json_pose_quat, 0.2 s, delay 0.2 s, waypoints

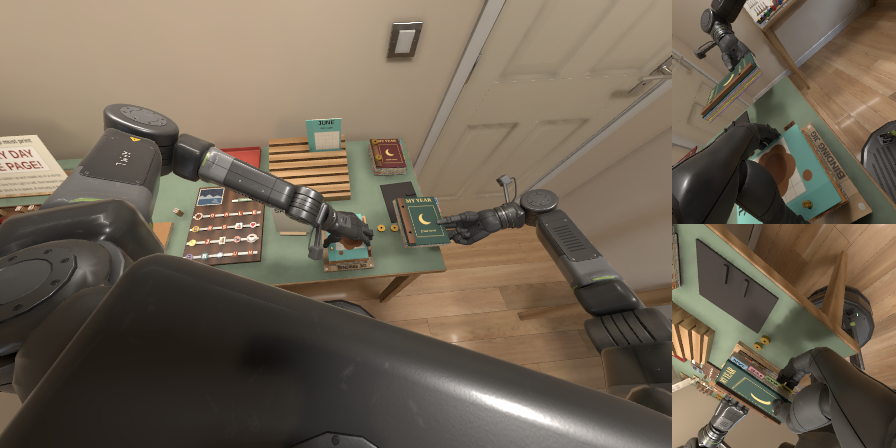R 410 -167 129, -36 92 13, -5 12 -99, 12, tips 16 37 123, 24 64 125, 7 64 124, -10 43 56, -22 42 51. L 310 64 58, -1 3 -100, -37 93 3, 96, tips 15 14 122, 21 -111 121, 4 -111 122, -12 -110 120, -28 -103 103. Base. Head 17 62. Camera 54 18 669, 45 14 -88, 29 -96 0
{"right": {"position": [0.410, -0.167, 0.129], "rotation": [0.737, -0.650, -0.122, 0.140], "gripper": 0.012, "thumb": [0.016, 0.037, 0.123], "index": [0.024, 0.064, 0.125], "middle": [0.007, 0.064, 0.124], "ring": [-0.010, 0.043, 0.056], "little": [-0.022, 0.042, 0.051]}, "left": {"position": [0.310, 0.064, 0.058], "rotation": [0.000, 0.188, -0.982, -0.017], "gripper": 0.096, "thumb": [0.015, 0.014, 0.122], "index": [0.021, -0.111, 0.121], "middle": [0.004, -0.111, 0.122], "ring": [-0.012, -0.110, 0.120], "little": [-0.028, -0.103, 0.103]}, "base": [0.000, 0.000, 0.000], "head": [0.295, 1.080]}

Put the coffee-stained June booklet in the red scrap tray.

{"right": {"position": [0.410, -0.166, 0.129], "rotation": [0.737, -0.651, -0.120, 0.137], "gripper": 0.000, "thumb": [0.018, 0.064, 0.110], "index": [0.021, 0.048, 0.119], "middle": [0.006, 0.052, 0.119], "ring": [-0.011, 0.043, 0.056]}, "left": {"rotation": [0.004, 0.185, -0.983, -0.016], "thumb": [0.014, 0.008, 0.123], "index": [0.021, -0.101, 0.125], "middle": [0.004, -0.109, 0.123], "ring": [-0.012, -0.107, 0.121], "little": [-0.029, -0.105, 0.102]}}
